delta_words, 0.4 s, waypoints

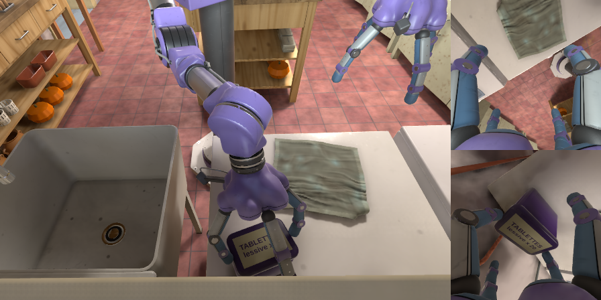R 53 521 183, 16 89 -42, 94 0 35, 126, tips 0 -76 179, 115 0 177, 0 70 179, -116 0 177. L 357 361 537, 0 100 0, -98 0 -21, 195, tips 0 110 179, 110 0 179, 0 -110 179, -110 0 179. Camera 643, -3 77 64, 100 4 0

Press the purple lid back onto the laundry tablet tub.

R down 8 near 1 tipaway 0 close 15t500510499i501500500m500485498r500500500 L right 0
